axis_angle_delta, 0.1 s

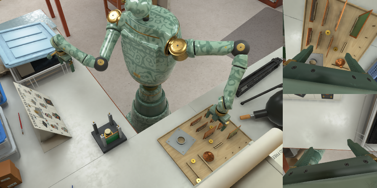R 408 -398 1041, 0 0 -100, 0 -100 0, 110. L 109 579 936, -1 -6 -100, 19 98 -6, 105. Base. Camera 958 755 2142, -48 -42 -77, -64 77 -2

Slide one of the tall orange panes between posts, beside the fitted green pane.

left position: -0.1 -0.1 -0.6; rotation: 0.49 -0.14 -0.86 5.2
base: 0.0 0.0 0.0
